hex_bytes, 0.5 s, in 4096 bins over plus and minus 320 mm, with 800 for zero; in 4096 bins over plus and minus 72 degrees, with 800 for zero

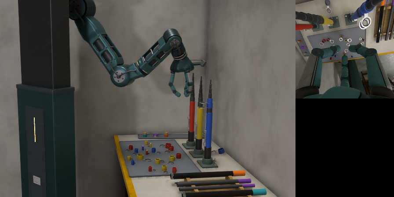R 156 250 1578, 9 100 -2, -51 3 -86, 27, tips 0 -22 153, 19 11 152, -18 11 152. Base. Camera 548, 0 17 99, 100 -1 0

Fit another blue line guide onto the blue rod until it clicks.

5707BAADD7F77A76AFD05800800800800800800800800800800800800
